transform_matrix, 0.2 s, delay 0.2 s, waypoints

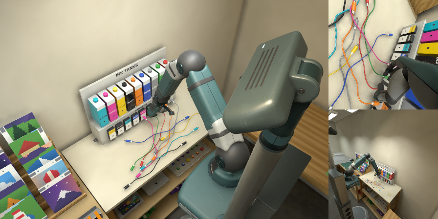R 568 -173 101, 7 -64 -77, 56 66 -50, 14, tips 18 27 106, 18 67 108, 6 44 74. Base. Camera -111 531 1197, 46 -50 -74, -73 -68 1
matrix: -0.824 0.561 0.073 0.568 0.395 0.662 -0.637 -0.173 -0.406 -0.496 -0.768 0.101; gripper: 0.014; thumb: 0.018 0.027 0.106; index: 0.018 0.067 0.108; middle: 0.006 0.044 0.074
base: 0.000 0.000 0.000

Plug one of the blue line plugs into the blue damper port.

matrix: -0.636 0.771 0.004 0.546 0.611 0.507 -0.608 -0.213 -0.471 -0.385 -0.794 0.095; thumb: 0.017 0.027 0.106; index: 0.018 0.067 0.107; middle: 0.006 0.044 0.075
